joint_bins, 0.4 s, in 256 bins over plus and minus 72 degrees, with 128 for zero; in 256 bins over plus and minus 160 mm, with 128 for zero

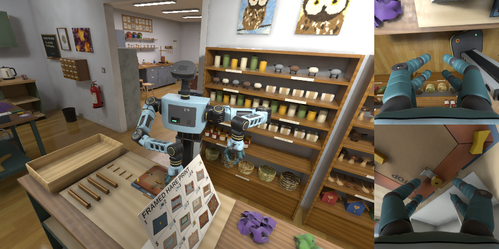R joints 57 -1 -69 80 -135 93 133, 468 92 62, 19 9 -98, -45 89 0, 59, tips 18 -37 131, 19 38 131, -19 37 131, -19 -38 131. L joints 67 101 -56 132 -79 96 -76, 320 372 212, 0 0 -100, -32 -95 0, 21, tips 18 19 131, 19 -19 131, -19 -19 131, -19 19 131. Torso joints 723. Base. Camera 1159 336 787, -87 -25 -42, -29 96 4

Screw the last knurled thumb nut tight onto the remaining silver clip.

129 128 129 129 129 129 128 135 128 128 128 128 128 128 128 128 128 128 128 128 128 128 128 128 128 128 128 48 128 128 128 128 128 128 128 128 128 128 128 128 128 128 128 128
